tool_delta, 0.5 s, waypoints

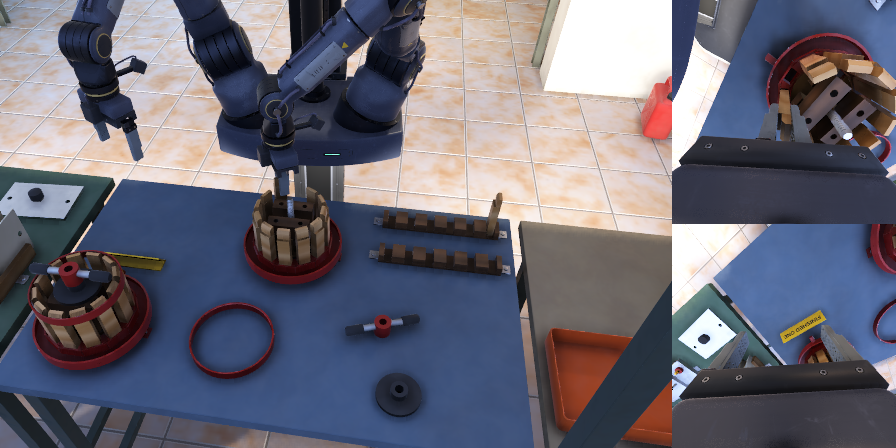R -445 683 924, 0 100 0, 80 0 -60, 100. L -114 793 918, 0 100 0, 36 0 -93, 15. Base. Camera 931, 0 70 71, 100 0 0

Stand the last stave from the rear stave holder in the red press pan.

R500500500 L499500523500500500485 B500500500
